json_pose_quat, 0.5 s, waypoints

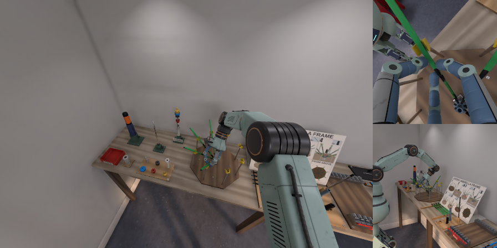R 436 194 133, -62 22 -76, 79 24 -57, 19, tips 0 -21 146, 9 5 146, -19 9 147. Base. Camera 54 230 740, 72 18 -67, 24 -97 0
{"arm": {"position": [0.436, 0.194, 0.133], "rotation": [0.326, -0.605, -0.716, 0.123], "gripper": 0.019, "thumb": [0.000, -0.021, 0.146], "index": [0.009, 0.005, 0.146], "middle": [-0.019, 0.009, 0.147]}, "base": [0.000, 0.000, 0.000]}

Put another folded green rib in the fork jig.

{"arm": {"position": [0.436, 0.194, 0.131], "rotation": [0.321, -0.607, -0.717, 0.121], "gripper": 0.016, "index": [0.007, 0.005, 0.146], "middle": [-0.018, 0.009, 0.147]}}
